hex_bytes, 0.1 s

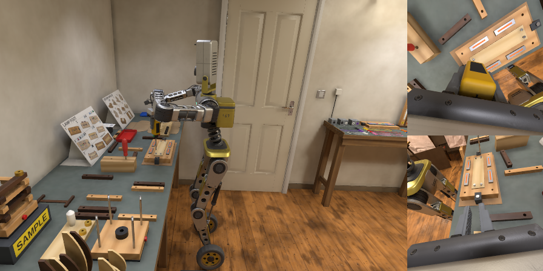R -279 584 1874, 15 55 -82, -98 0 -17, 17. L -274 511 1475, -11 99 10, 69 0 72, 42. Base. Camera 742, 2 35 94, 100 -5 0

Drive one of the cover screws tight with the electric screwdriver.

800800800800800800D968007FD80E800800800B84800800800
